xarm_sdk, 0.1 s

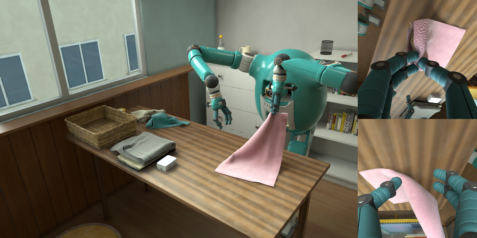R 439 -142 904, 1 34 -94, -100 -1 -1, 50, tips 0 -34 146, 12 33 147, -12 33 147. L 371 99 1011, 16 0 -99, 89 44 14, 0, tips 0 10 145, 12 -5 146, -12 -5 146. Base. Camera 1603 653 1557, -66 -64 -40, -67 74 -6
right.set_servo_cartesian([439.1, -141.9, 904.0, -179.4, 19.9, -89.3])
right.set_gripper_position(340)
right.move_thumb(0.0, -34.3, 145.9)
right.move_index(11.5, 33.1, 147.0)
right.move_middle(-11.5, 33.3, 146.9)
left.set_servo_cartesian([370.5, 99.4, 1010.9, 172.0, 4.1, 115.5])
left.set_gripper_position(0)
left.move_thumb(0.0, 9.8, 145.4)
left.move_index(11.5, -5.5, 146.1)
left.move_middle(-11.5, -4.6, 145.8)
base.move(0.0, 0.0, 0.0)

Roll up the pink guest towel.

right.set_servo_cartesian([439.0, -141.9, 903.9, -179.5, 19.8, -89.3])
right.set_gripper_position(343)
right.move_thumb(0.0, -34.6, 145.9)
right.move_index(11.5, 33.4, 147.0)
right.move_middle(-11.5, 33.5, 146.9)
left.set_servo_cartesian([357.3, 100.2, 980.4, 174.6, 2.0, 107.8])
left.move_thumb(0.0, -0.4, 140.6)
left.move_index(11.5, 1.8, 142.8)
left.move_middle(-11.5, 2.3, 142.8)
base.move(0.1, -0.1, 0.0)
